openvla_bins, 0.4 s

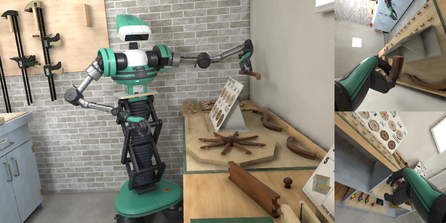R -131 135 1590, 40 92 -2, 87 -39 -30, 26, tips 15 26 124, 24 67 125, 6 67 125, -10 40 66, -21 39 60. L 546 -263 1760, 36 89 -27, 86 -20 47, 18, tips 15 -31 124, 24 -64 125, 6 -63 125, -10 -42 56, -22 -42 51. Base. Camera 1344, -7 -97 -23

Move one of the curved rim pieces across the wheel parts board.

128 128 128 128 128 128 69 128 128 128 128 128 128 128 128 128 128 128 128 128 128 128 111 121 106 119 125 127 7 128 128 128 128 128 128 128 128 128 128 128 128 128 128 128 128 128 128
